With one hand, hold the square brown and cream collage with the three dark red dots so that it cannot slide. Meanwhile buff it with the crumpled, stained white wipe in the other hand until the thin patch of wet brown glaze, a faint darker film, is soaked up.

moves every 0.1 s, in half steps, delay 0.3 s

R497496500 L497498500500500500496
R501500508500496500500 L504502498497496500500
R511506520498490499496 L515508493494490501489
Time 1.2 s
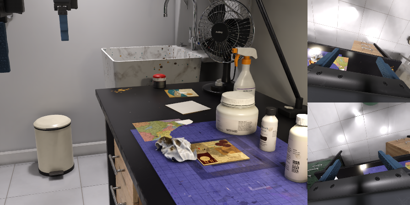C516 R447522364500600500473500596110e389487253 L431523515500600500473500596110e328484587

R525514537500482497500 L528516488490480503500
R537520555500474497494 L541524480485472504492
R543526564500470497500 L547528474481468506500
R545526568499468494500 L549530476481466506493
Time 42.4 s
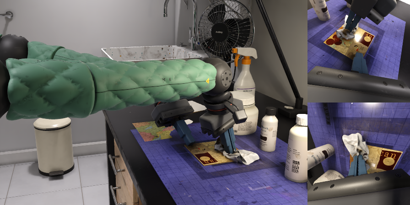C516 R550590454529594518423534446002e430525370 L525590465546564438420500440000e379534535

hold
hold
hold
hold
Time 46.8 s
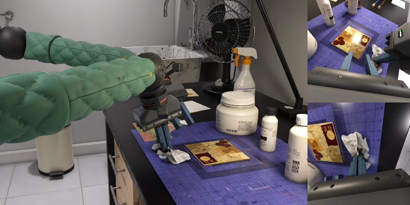C516 R508590456522597513413525458019e431528340 L520575472546564439420500440036e374525546

L477438526
R498494499500500500507 L485458519
R498474499 L491478509
R500448497500500500508 L496490502
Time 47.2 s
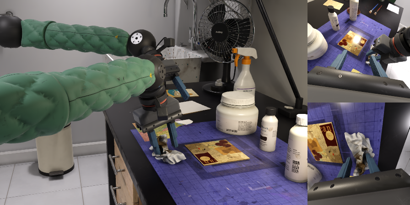C516 R508590456522597513413525458043e431528340 L515560479546564439420500440066e369518555

R499418492 Le515506481
R494402481500500500506
R491398464e502458477
R490408452500500500503
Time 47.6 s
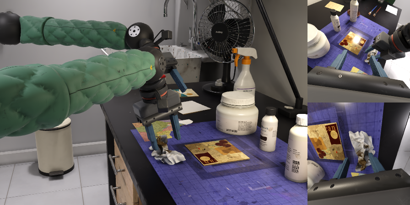C516 R508581455522597513413525458057e431524339 L514558480546564439420500440066e368516556

R493426451
R492450465
R495472482
hold
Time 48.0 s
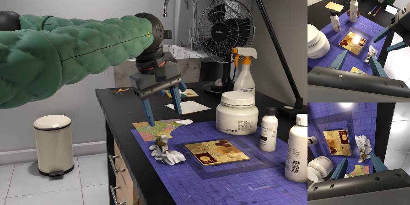C516 R506563447522597513413526458066e431515330 L514557480546564439420500440066e368515556

L497496500
hold
hold
R498496499
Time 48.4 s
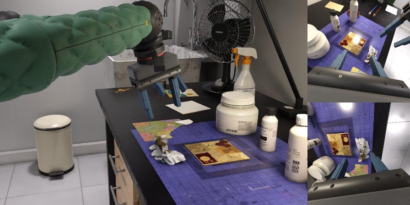C516 R506560445522597513413525458066e431514328 L514558480546564439420500440066e368516556

hold
R500496497
hold
hold
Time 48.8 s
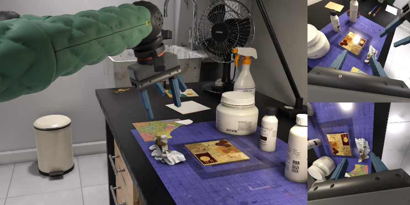C516 R506560445522597513413525458066e431514328 L514558480546564439420500440066e368515556

hold
hold
hold
hold
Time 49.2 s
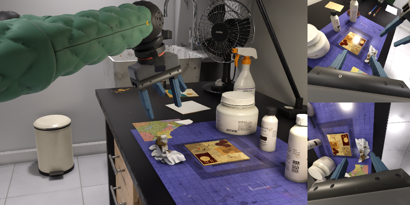C516 R506560445522597513413525458066e431514328 L514558480546564439420500440066e368516556

hold
hold
hold
hold
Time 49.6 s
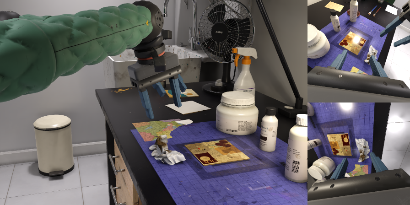C516 R506560445522597513413525458066e431514328 L514558480546564439420500440066e368516556

hold
hold
hold
hold
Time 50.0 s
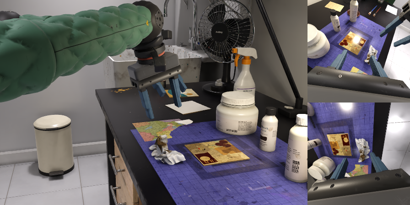C516 R506560445522597513413525458066e431514328 L514558480546564439420500440066e368516556

hold
hold
hold
hold
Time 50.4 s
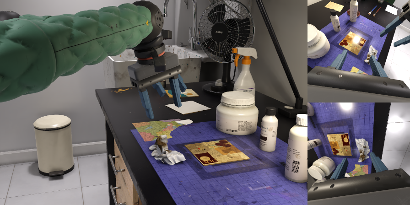C516 R506560445522597513413525458066e431514328 L514558480546564439420500440066e368516556

done
